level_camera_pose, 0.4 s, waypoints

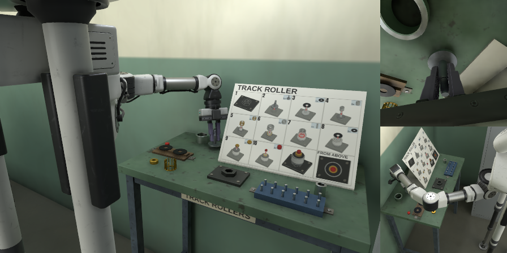R 100 342 980, 6 97 -25, 97 0 23, 15. Base. Camera 387, 0 29 96, 100 0 0
R525586495506597475597500523015 B500500500

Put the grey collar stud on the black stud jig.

R519571484509597476594499533006
